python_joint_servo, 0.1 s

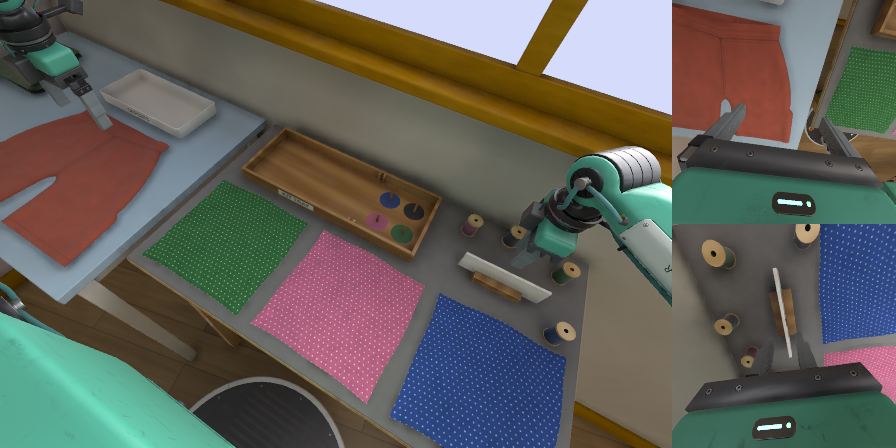R joints 99 46 -95 93 -84 91 -44, 629 -266 123, 1 0 -100, -100 -1 -1, 32. L joints -14 86 40 109 96 -116 19, 406 562 218, 0 0 -100, 0 -100 0, 110. Torso joints 521. Base. Camera 203 -83 609, 51 24 -83, 51 -86 6
right.servo_j([1.725, 0.805, -1.657, 1.631, -1.468, 1.583, -0.761])
right.gripper.move(0.032)
left.servo_j([-0.248, 1.509, 0.705, 1.908, 1.670, -2.019, 0.331])
left.gripper.move(0.110)
torso.move(0.521)
base.move(0.000, 0.000, 0.000)

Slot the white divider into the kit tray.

right.servo_j([1.707, 0.812, -1.696, 1.644, -1.485, 1.533, -0.751])
left.servo_j([-0.248, 1.511, 0.705, 1.906, 1.672, -2.019, 0.331])
torso.move(0.520)
